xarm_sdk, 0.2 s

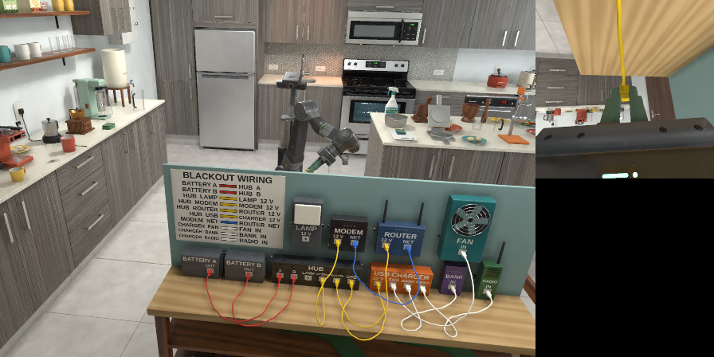R 497 147 266, 21 -70 -68, 96 29 0, 12. Base. Camera 2277 179 983, -91 -12 -40, -14 99 2
arm.set_servo_cartesian([496.8, 146.6, 265.6, 179.9, 47.4, 106.6])
arm.set_gripper_position(92)
base.move(0.0, 0.0, 0.0)

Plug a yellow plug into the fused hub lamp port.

arm.set_servo_cartesian([488.5, 124.6, 319.1, 180.1, 52.5, 109.2])
arm.set_gripper_position(0)
base.move(0.1, 0.0, 0.0)
